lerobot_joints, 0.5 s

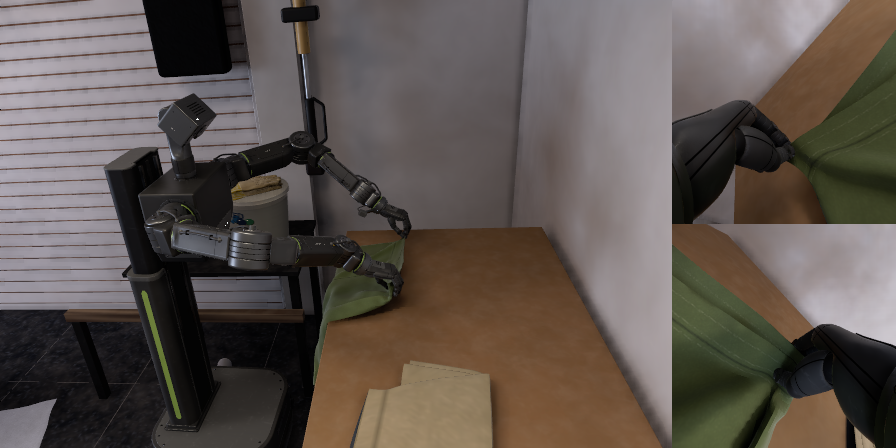R joints 98 32 -119 91 38 -41 84, 651 -107 72, 24 4 -97, 95 18 25, 0, tips 15 42 101, 18 53 105, 3 48 104, -10 46 102, -23 48 92. L joints 100 44 -123 85 48 -26 67, 673 230 73, 24 -4 -97, -95 18 -25, 0, tips 14 -41 102, 14 -48 106, 4 -41 104, -10 -39 102, -23 -41 92. Torso joints 625. Base. Camera 736 -1352 888, -16 89 -43, 99 14 -8
{"right_j1.pos": 98.1, "right_j2.pos": 31.7, "right_j3.pos": -119.0, "right_j4.pos": 91.4, "right_j5.pos": 38.0, "right_j6.pos": -41.0, "right_j7.pos": 84.0, "right_grip.pos": 0, "right_thumb_x.pos": 15.1, "right_thumb_y.pos": 41.8, "right_thumb_z.pos": 100.6, "right_index_x.pos": 17.7, "right_index_y.pos": 53.4, "right_index_z.pos": 105.3, "right_middle_x.pos": 3.0, "right_middle_y.pos": 48.2, "right_middle_z.pos": 104.1, "right_ring_x.pos": -10.4, "right_ring_y.pos": 46.2, "right_ring_z.pos": 102.5, "right_little_x.pos": -23.5, "right_little_y.pos": 48.2, "right_little_z.pos": 92.0, "left_j1.pos": 100.0, "left_j2.pos": 43.7, "left_j3.pos": -123.1, "left_j4.pos": 85.2, "left_j5.pos": 47.6, "left_j6.pos": -26.1, "left_j7.pos": 66.7, "left_grip.pos": 0, "left_thumb_x.pos": 13.9, "left_thumb_y.pos": -41.0, "left_thumb_z.pos": 102.0, "left_index_x.pos": 14.3, "left_index_y.pos": -47.9, "left_index_z.pos": 106.2, "left_middle_x.pos": 3.6, "left_middle_y.pos": -41.1, "left_middle_z.pos": 103.6, "left_ring_x.pos": -10.4, "left_ring_y.pos": -38.6, "left_ring_z.pos": 102.1, "left_little_x.pos": -23.3, "left_little_y.pos": -40.5, "left_little_z.pos": 92.1, "t1.pos": 624.8, "forward.pos": 0.0, "left.pos": 0.0, "turn_left.pos": 0.0}

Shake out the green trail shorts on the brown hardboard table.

{"right_j1.pos": 97.1, "right_j2.pos": 28.8, "right_j3.pos": -118.8, "right_j4.pos": 84.3, "right_j5.pos": 40.3, "right_j6.pos": -37.7, "right_j7.pos": 81.4, "right_grip.pos": 0, "right_thumb_x.pos": 15.5, "right_thumb_y.pos": 54.3, "right_thumb_z.pos": 94.0, "right_index_x.pos": 17.0, "right_index_y.pos": 39.4, "right_index_z.pos": 100.2, "right_middle_x.pos": 3.6, "right_middle_y.pos": 44.6, "right_middle_z.pos": 102.4, "right_ring_x.pos": -10.4, "right_ring_y.pos": 46.7, "right_ring_z.pos": 102.5, "right_little_x.pos": -23.4, "right_little_y.pos": 48.7, "right_little_z.pos": 92.0, "left_j1.pos": 98.9, "left_j2.pos": 39.4, "left_j3.pos": -123.4, "left_j4.pos": 77.5, "left_j5.pos": 51.7, "left_j6.pos": -23.6, "left_j7.pos": 64.0, "left_grip.pos": 0, "left_thumb_x.pos": 15.5, "left_thumb_y.pos": -57.5, "left_thumb_z.pos": 93.1, "left_index_x.pos": 16.7, "left_index_y.pos": -31.2, "left_index_z.pos": 98.9, "left_middle_x.pos": 4.0, "left_middle_y.pos": -38.2, "left_middle_z.pos": 101.9, "left_ring_x.pos": -10.5, "left_ring_y.pos": -39.1, "left_ring_z.pos": 102.2, "left_little_x.pos": -23.2, "left_little_y.pos": -40.5, "left_little_z.pos": 92.1, "t1.pos": 624.8, "forward.pos": 0.1, "left.pos": 0.0, "turn_left.pos": 0.0}
